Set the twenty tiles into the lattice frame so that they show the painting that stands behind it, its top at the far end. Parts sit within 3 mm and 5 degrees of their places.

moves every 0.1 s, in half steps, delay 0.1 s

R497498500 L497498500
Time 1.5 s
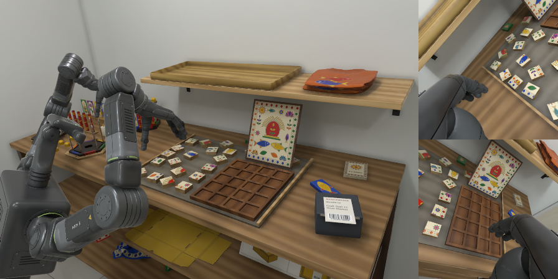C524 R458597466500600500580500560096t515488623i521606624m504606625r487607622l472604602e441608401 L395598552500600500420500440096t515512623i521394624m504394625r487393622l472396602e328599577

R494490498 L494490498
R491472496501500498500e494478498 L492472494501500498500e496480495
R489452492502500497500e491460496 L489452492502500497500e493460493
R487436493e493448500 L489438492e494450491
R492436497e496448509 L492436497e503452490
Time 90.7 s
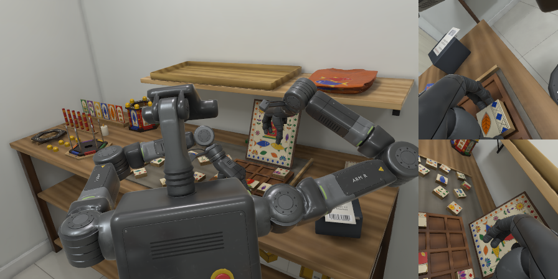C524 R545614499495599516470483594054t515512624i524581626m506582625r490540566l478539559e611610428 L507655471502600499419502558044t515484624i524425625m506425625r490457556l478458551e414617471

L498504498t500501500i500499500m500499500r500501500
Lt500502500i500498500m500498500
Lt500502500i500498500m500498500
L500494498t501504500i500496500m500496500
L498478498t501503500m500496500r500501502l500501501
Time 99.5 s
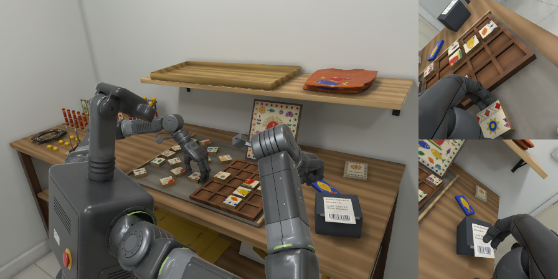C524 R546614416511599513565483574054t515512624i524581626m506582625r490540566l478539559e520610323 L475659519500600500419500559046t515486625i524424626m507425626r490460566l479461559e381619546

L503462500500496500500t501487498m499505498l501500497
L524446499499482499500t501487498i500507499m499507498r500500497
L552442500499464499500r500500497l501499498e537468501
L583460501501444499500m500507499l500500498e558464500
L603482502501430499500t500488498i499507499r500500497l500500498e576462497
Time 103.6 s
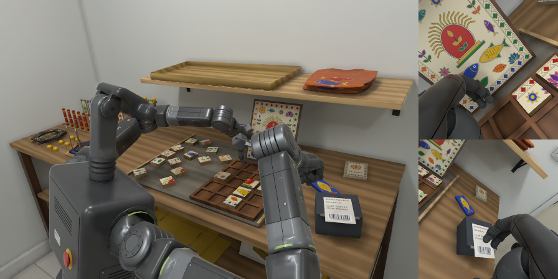C524 R546614416511599513565483574054t515512624i524581626m506582625r490540566l478539559e520610323 L524649532503600501427503432054t514488624i524419626m506418626r490460563l478461556e426601536

L374498564498540504500r500500501l501500502
L376500564500538503500r500500501e363524527
L379502564500536503500e371522515
L391506556500534503500l500500501
L422520540500524503500
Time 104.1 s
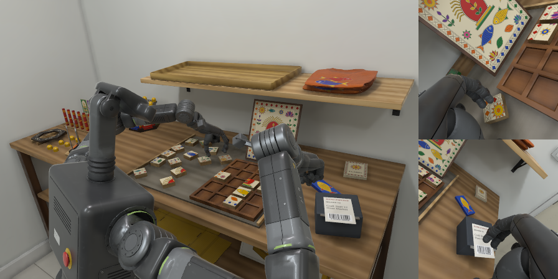C524 R546614416511599513565483574054t515512624i524581626m506582625r490540566l478539559e520610323 L493649548501600500408501460054t514488624i524419626m506418626r490460566l479461559e391607545

L460528521501514501500
L486522508
hold
hold
L497498497
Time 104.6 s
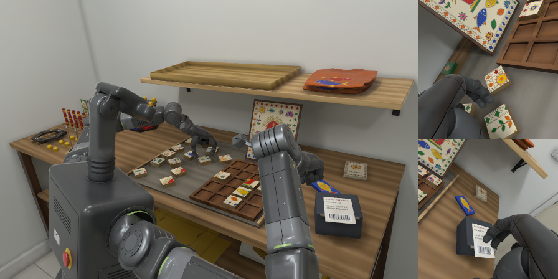C524 R547614416511599513565483574054t515512624i524581626m506582625r490540566l478539559e520610323 L482653554500600500404500471054t514488624i524419626m506418626r490460566l479461560e380611545

hold
hold
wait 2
L501498499
hold
hold
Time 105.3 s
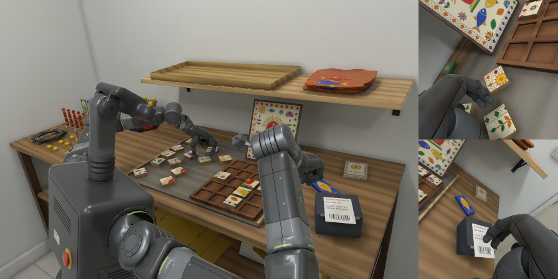C524 R546614416511599513565483574054t515512624i524581626m506582625r490540566l478539559e520610323 L482654553500600500404500471054t514488624i524419626m506418626r490460566l479461560e380611545

hold
L494510500
L493520501
L496526501499500501500
L497520500t501497500i500503500m500503500
L499514499t501495500i500505500m500506500
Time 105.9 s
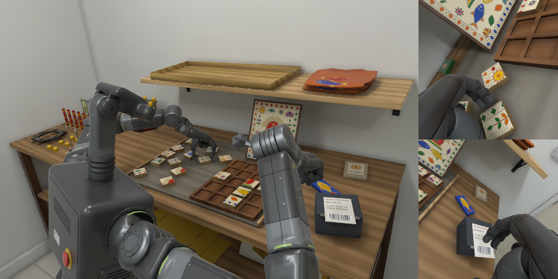C524 R546614416511599513565483574054t515512624i524581626m506582625r490540566l478539559e520610323 L482657554500600500404500471054t514488624i524419626m506418626r490460566l479461560e380612546

L499508499i500505500
L499504499t500495500i500506500m500506500
Lt500501500i500506500m500503500
Lt500497500i500502500m500502499
L497496500t500492499i499502499m500503498r500500498l500499498
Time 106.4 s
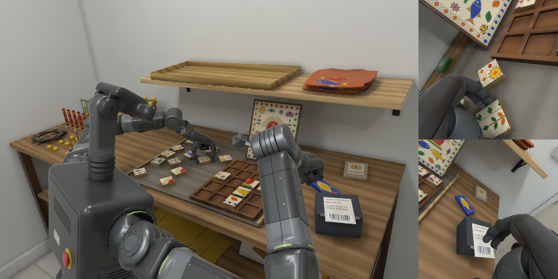C524 R546614416511599513565483574054t515512624i524581626m506582625r490540566l478539559e520610323 L482660554500600500404500471045t515485625i524425626m506424626r490460566l479461560e380613546

L497482500t501486498i499503499m500505498r500500497l501500497
L502464496i499505499l501500497
L517446484500508497500i500506499m500506499r500500497l501499497
L538440467501516499500i500507499m500507499r500500497l501500497e538470500
L564456445500526500500l500500498
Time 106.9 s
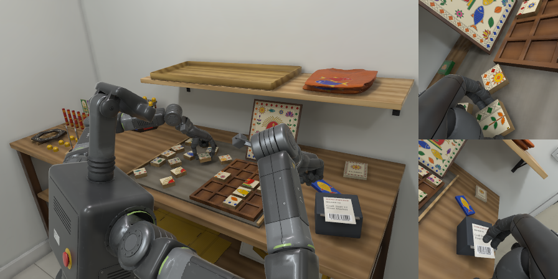C524 R546614416511599513565483574054t515512624i524581626m506582625r490540566l478539559e520610323 L483654552500600500404500473044t515483624i524424625m507424625r490460563l479461556e381612546

L584480426500534500500i499506499r500500497l500500498
L594498419499538499500
L594498419500540497500e598498490
L596496418500540497500r500499498l500499498e602498483
L594496419500540497500e607502476
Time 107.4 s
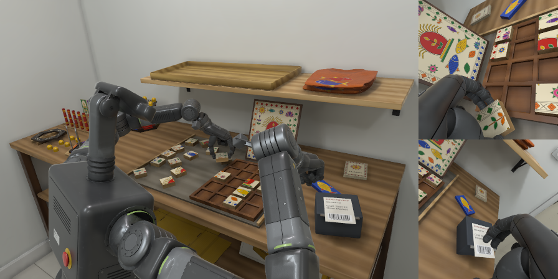C524 R547614416511599513565483574054t515512624i524581626m506582625r490540566l478539559e520610323 L503649535500600499400500501043t515483624i524425625m507425625r490460559l479460553e402608545

L593498418499540499500e610508468
L593498418500540497500r499499498l500499499e610510459
L593498421500538497500e609514449
L593498421500538497500e614514437
L587500423499538499500r500498499e610514427
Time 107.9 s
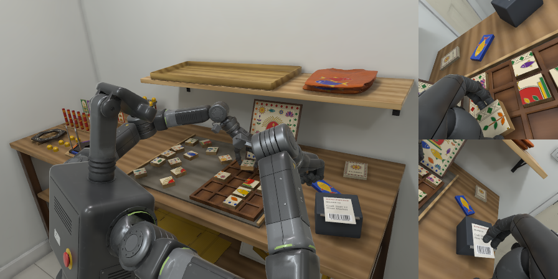C524 R547614416511599513565483574054t515512624i524581626m506582625r490540566l478539559e520610323 L528649515501600499406501535043t515483624i524425625m507425625r490459556l478459551e429610536

L577502433500532497500
L555512451500524497500
L532516470500514497500
L512512489500506500500
L501502499500502500500
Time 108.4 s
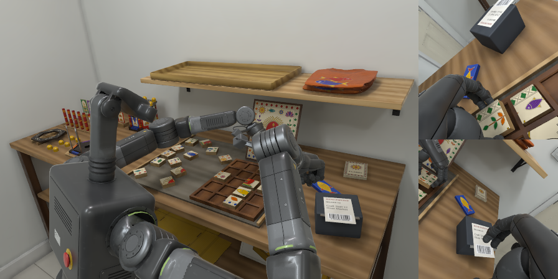C524 R547614415511599513565483574054t515512624i524581626m506582625r490540566l478539559e520610323 L545651500501600499418502558043t515483624i524425625m507425625r490457556l478459551e449613520

hold
hold
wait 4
L496496501
hold
hold
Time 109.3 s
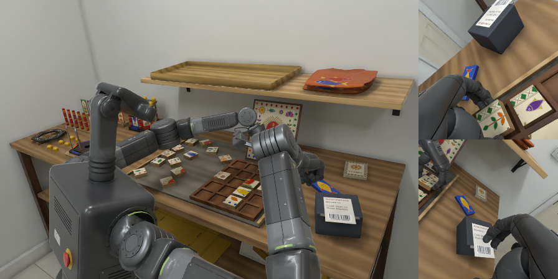C524 R547614416511599513565483574054t515512624i524581626m506582625r490540566l478539559e520610323 L546652500501600499419502558043t515483624i524425625m507425625r490457556l478459551e450614520

hold
L500510500
L501520501
L501524501
L499516501t500491499i500504500m499505499
L497510500t500497500i500501500m500502500
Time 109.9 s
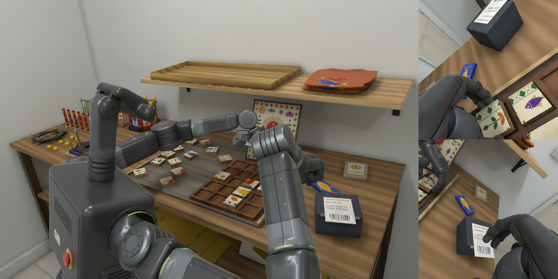C524 R547614416511599513565483574054t515512624i524581626m506582625r490540566l478539559e520610323 L546655500501600499419502558043t515483624i524425625m507425625r490457556l478459551e451616519

L496504498t500501500i500499500m500499500
L497502500t500501500i500499500
Lt500502500i500498500m500498500
L497500500t500502500i500498500m500497500
L497494500t500504500i500496500m500496500
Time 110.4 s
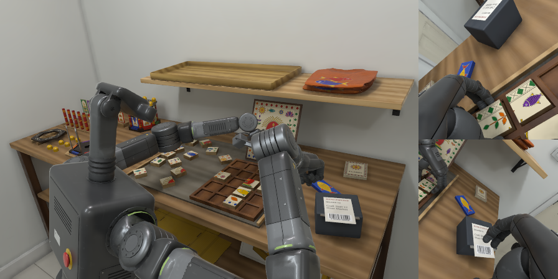C524 R546614416511599513565483574054t515512624i524581626m506582625r490540566l478539559e520610323 L546657500501600499419502558047t515485624i524423625m507423626r490457556l478459551e451617519

L497478500t500502500m500496500r500502502l500501501
L491460505500496500500r500501504l500501503
L469454532500484500500r500502507l501503504e467470532
L441460566500470500500l501501506e432470562
L421476594500458500500r500500504l500500504e407476577
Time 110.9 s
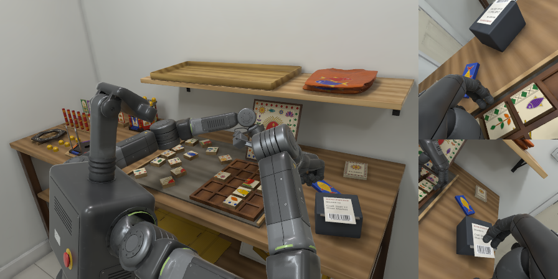C524 R547614415511599513565483574054t515512624i524581626m506582625r490540566l478539559e520610323 L545651502501600499416502555054t515488624i524419625m507419626r490459560l478460554e448613522

L414488604500452500500r500500502l500500503e397484572
L411498606500450500500r500500502l500500502e396488562
L411498606501450501500e397490551
L411498606501452501500r500500502l501500501e403490540
L411500606500452503500r500501501e409492531
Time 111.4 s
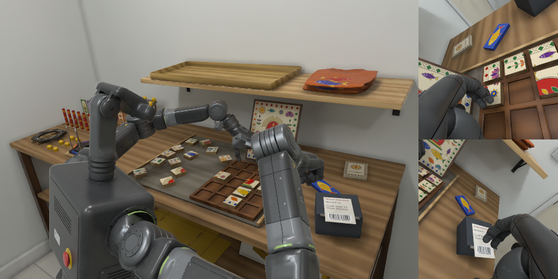C524 R546614416511599513565483574054t515512624i524581626m506582625r490540566l478539559e520610323 L524648527502600500402502518054t515488624i524419625m507418626r490459565l478461559e422609539

L415500602499454501500e414492523
L422508593499458501500e427496516
L447518564501470501500
L471528533501484501500
L488522511
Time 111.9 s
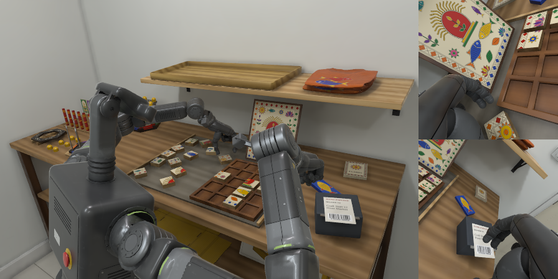C524 R546614416511599513565483574054t515512624i524581626m506582625r490540566l478539559e520610323 L505651551501600500402501481054t515488624i524419625m507418626r490460566l479461559e402608545

hold
L499498499500500500500
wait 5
L499498499
hold
hold
hold
L500508500
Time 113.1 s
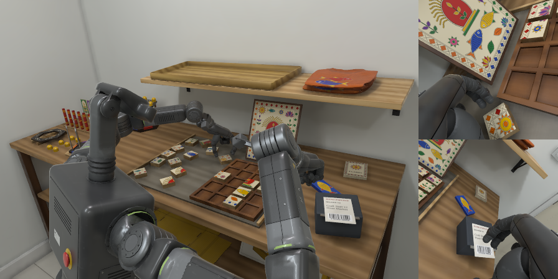C524 R546614416511599513565483574054t515512624i524581626m506582625r490540566l478539559e520610323 L504654552500600500402500478054t515488624i524419625m507418626r490460566l479461559e401609545

L501520501
L501526501
L499520501t500497500i500503500m500503500
L497514500t500495500i500505500m500505500
L497508500500498500500t500495500i500505500m500506500
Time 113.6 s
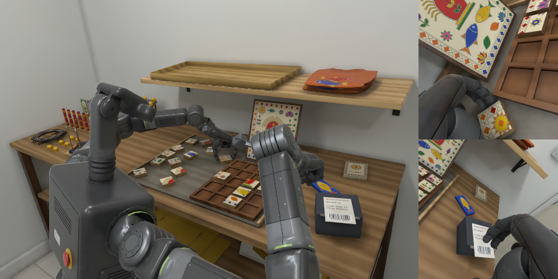C524 R546614416511599513565483574054t515512624i524581626m506582625r490540566l478539559e520610323 L504659553500600500402500478052t515487624i524421626m507420626r490460566l479461559e402611545

Lt500495500i500505500m500506500
Lt500501500i500501500m500506500
Lt500497499i500502499m500502499
L497496500t501491499i499503500m500503499r500499498l500500498
L497484500t501486498i499505499m500504498r500500497
L500466497500498500500t501488499r500500497l501500497
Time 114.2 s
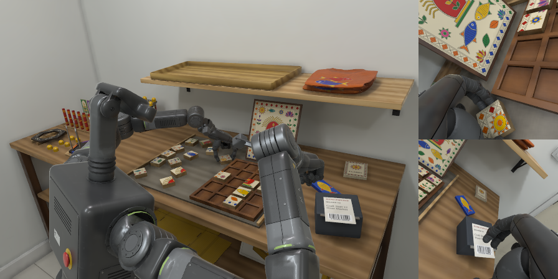C524 R546614416511599513565483574054t515512624i524581626m506582625r490540566l478539559e520610323 L504659553500600500403500477044t515484624i524424625m507425626r490460565l479461558e402611545

L507448490501486499500t500488498i500507499m499506498r500500497
L518440478501470499500r500500497l501499498
L534456463501448499500r500500497l500500498e547456483
L545478452501430499500m500506499r500500497l500500498e571454474
L548496449501424499500e587464467
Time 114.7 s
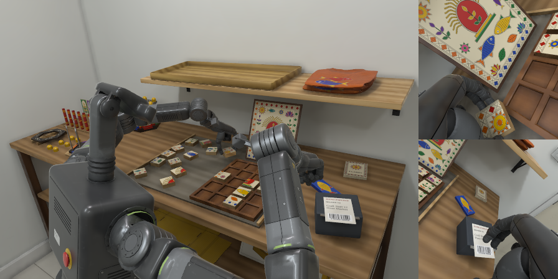C524 R546614416511599513565483574054t515512624i524581626m506582625r490540566l478539559e520610323 L509649548500600500412501453043t515483624i524425625m506425625r490460560l479460555e406605543

L544504453500430497500r500499497l500499498e587476464
L531512468500448497500e570488469
L518516481501468499500
L506512492r499499499l500499499
L500504497500496500500
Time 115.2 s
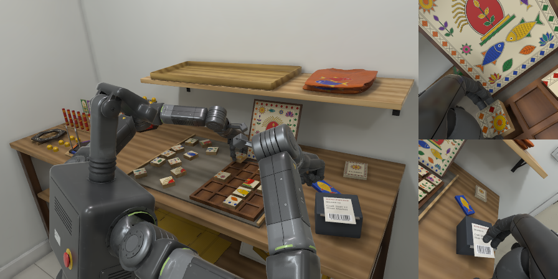C524 R547614416511599513565483574054t515512624i524581626m506582625r490540566l478539559e520610323 L518651539501600502441502419043t515483624i524425625m506425625r490459557l479460552e424599536

L497498500
Lr500499499l500499499
hold
L497504500
L497516503
L497524503
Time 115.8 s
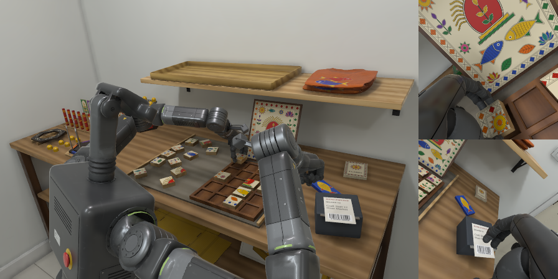C524 R547614416511599513565483574054t515512624i524581626m506582625r490540566l478539559e520610323 L518652539501600502442502419043t515483624i524425625m506425625r490458556l478458551e425599536

L497520503
L497512500
L497508500
Lt501494499i500503499m500503499
L499502501t501500500i500501500m500501500
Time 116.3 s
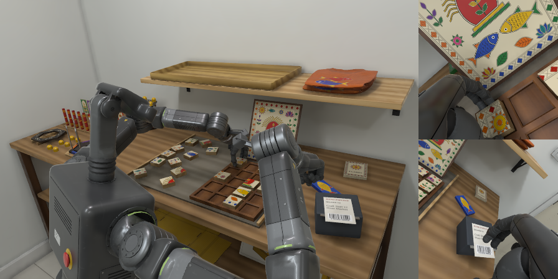C524 R547614416511599513565483574054t515512624i524581626m506582625r490540566l478539559e520610323 L518657539501600502442502419044t515483624i524425625m506425625r490458556l478458551e425602536

Lt500501500i500499500m500499500
Lt500501500i500498500m500498500
Lt500502500i500497500m500497500
Lt500503500i500497500m500497500
L497490500t500503500i500497500m500497500
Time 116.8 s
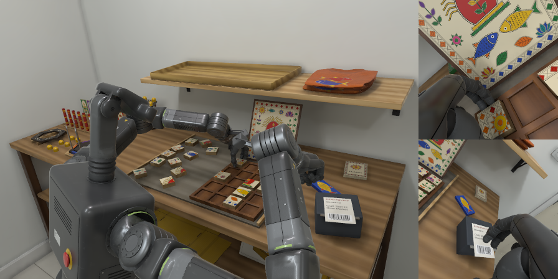C524 R547614416511599513565483574054t515512624i524581626m506582625r490540566l478539559e520610323 L518657539501600502442502419049t515486624i524422625m506422625r490458556l478458551e425602536

L497472500i500497500m500497500r500502503l500500502
L485458514500494500500t500501500r500502506l501502505
L468454539500488500500t500499500r500500505l500502503
L447466566497480500500t500499500r500500503l501502505e460484513
L431480587497474500500r500500502l500500503e447494520
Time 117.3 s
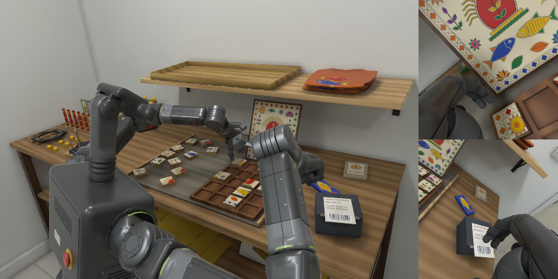C524 R547614415511599513565483574054t515512624i524581626m506582625r490540566l478539559e520610323 L514650544501600502446502416054t515488624i524419625m507419625r490459561l478460555e423600537

L424494597499472501500r500500502e443504521
L422500601499472501500r500500502l500500502e444508520
L426500597499472501500r500500502l501501502e453504514
L428506590500472500500r500500502e457508513
L444514569500478500500r500500502
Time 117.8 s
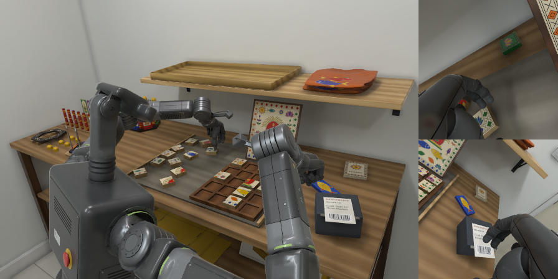C524 R546614416511599513565483574054t515512624i524581626m506582625r490540566l478539559e520610323 L496649568500600500468500405054t515488624i524419625m506419625r490459564l479461559e409600542

L466526540500488500500
L485524517
L496514504500498500500
hold
L499498499
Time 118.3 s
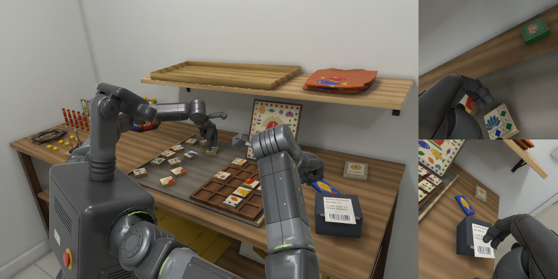C524 R546614416511599513565483574054t515512624i524581626m506582625r490540566l478539559e520610323 L490654576500600500476500403054t515487624i524419625m506419625r490459566l479461559e404603543

hold
hold
L499508499
L499518499501500501500
L499524499
L499520499t500497500i500503500m500503500
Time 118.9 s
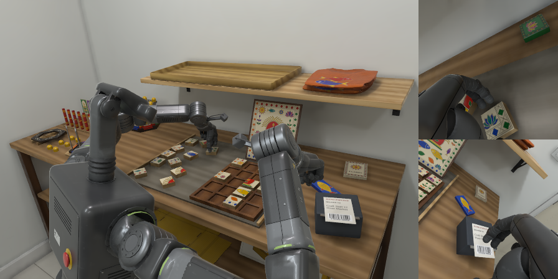C524 R546614416511599513565483574054t515512624i524581626m506582625r490540566l478539559e520610323 L490656576500600500476500403054t515487624i524419625m506419625r490459566l479461559e404603543

L497514500t500495500i500505500m500505500
L497508500t500495500i500505500m500505500
Lt500496500i500505500m500505500
Lt500501500i499500500m500501500
Lt500496500i499502500m500502499
L499496499t500491499i499504500m500504499r500500497l500500498
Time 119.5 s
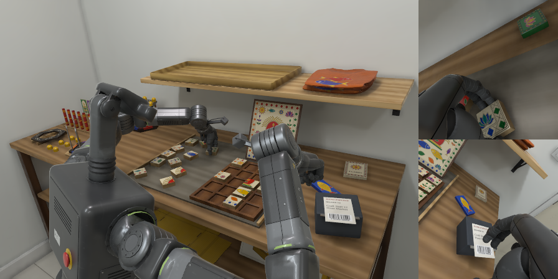C524 R546614416511599513565483574054t515512624i524581626m506582625r490540566l478539559e520610323 L490659576500600500476500403046t515485624i524423625m506423626r490459566l479461559e405605544

L499482499t501488498i500505499m500505498
L499462496i500505499r500500497l501500497
L505444473501502499500t501488499i500507499m500507499r500500497l501499497e504472493
L513442444500506500500e510468490
L522460407500510500500r500500497l500500498e517472489
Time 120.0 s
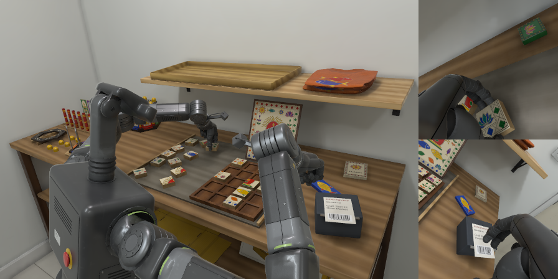C524 R546614416511599513565483574054t515512624i524581626m506582625r490540566l478539559e520610323 L491652572500600501475501403044t515483624i524424625m507424625r490460562l479460556e405602543

L527484383500510500500i499506499r500500497l500500498e530480488
L532496371500512500500e539482486
L532498371500512500500t501487498r500499497l500499498
L532496371500514500500
L531500369500514500500
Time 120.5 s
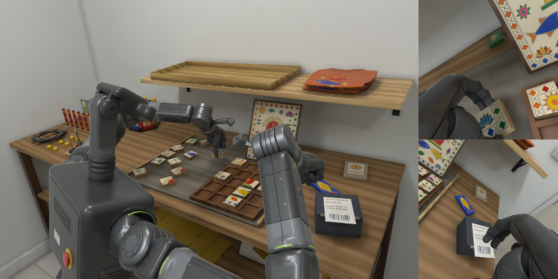C524 R547614416511599513565483574054t515512624i524581626m506582625r490540566l478539559e520610323 L499648543500600501466501406043t515483625i524425625m507425625r490459558l479460553e412597540

L531500369500512500500r499499499l500499499e565484469
L531498372500512500500e569482462
L531498372500512500500e572484457
L531498372500512500500t500488498r500499499l500499499e572490454
L531498372499512499500e575490446
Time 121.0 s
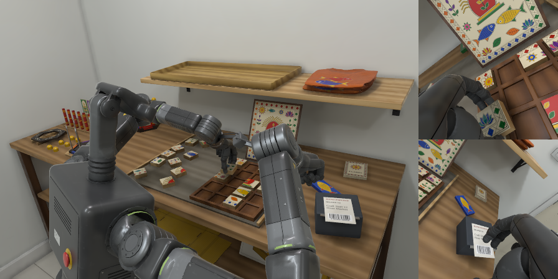C524 R547614416511599513565483574054t515512624i524581626m506582625r490540566l478539559e520610323 L507649510500600502456502410043t515483625i524425625m507425625r490458556l478458552e428593532

L531498369499514499500e574488438
L532498371500514500500
L531496372500512500500
L527500381500512500500
L526504390499512499500
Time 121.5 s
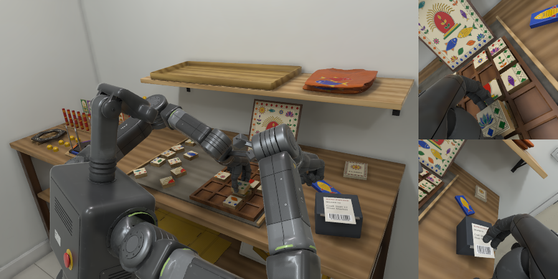C524 R547614416511599513565483574054t515512624i524581626m506582625r490540566l478539559e520610323 L516649477500600502446502416043t515483625i524425625m507425625r490457556l478458551e447591516

L518512420499508499500
L508516451e532530470
L502512479500502500500e520530486
hold
hold
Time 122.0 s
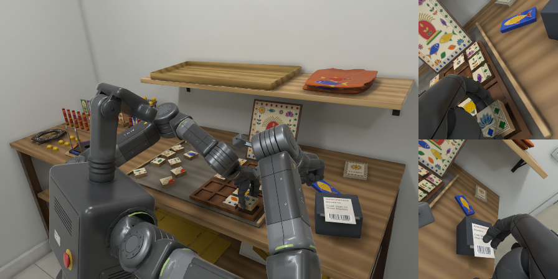C524 R547614416511599513565483574054t515512624i524581626m506582625r490540566l478539559e520610323 L519652462500600502442502418043t515483625i524425625m507425625r490457556l478458551e457595504

hold
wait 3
L497498503
hold
hold
hold
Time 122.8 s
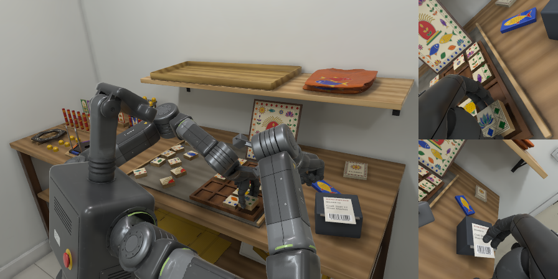C524 R547614416511599513565483574054t515512624i524581626m506582625r490540566l478539559e520610323 L519652463501600502442502419043t515483625i524425625m507425625r490457556l478458551e457596505

L499506501
L500516500t502487498i500505500m499506499
L500520500
L499514501t501491499i500504500m499504499
L499510501t500497500i500502500m500502500
L497508500t499501500i500500499m501500500
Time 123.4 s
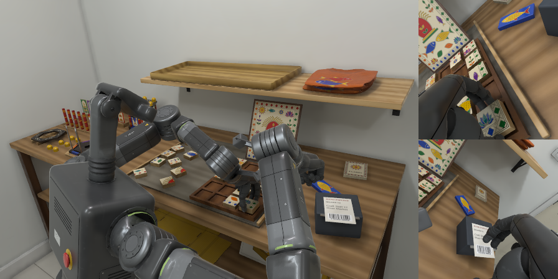C524 R547614416511599513565483574054t515512624i524581626m506582625r490540566l478539559e520610323 L520655463500600502442502419044t516483625i524424626m506424626r490457556l478458551e458598505

L497506500t499502500i500499500m501499500
Lt499502500i500498500m500498500
Lt500502500i500497500m500497500
L497494500t500504500i500497500m500496500
L497478500t500503500i500497500r500500503l501502502
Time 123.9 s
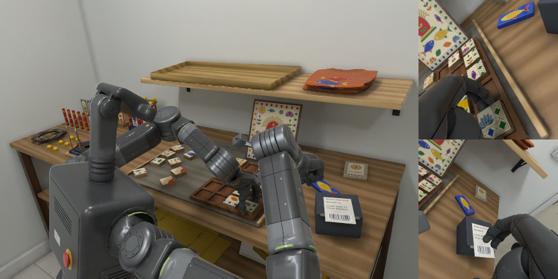C524 R547614416511599513565483574054t515512624i524581626m506582625r490540566l478539559e520610323 L520657463501600502442502419049t515486625i524422626m507422626r490457556l478458551e458599505

L491460505500498500500t500501500r500501504l500501502
L468456533500484500500r500502507l500501504e475468521
L440462562499470499500l500501503e458452534
L420478587499458499500r500500504l501502505e444444545
L409490596500452500500r500500502e436450546
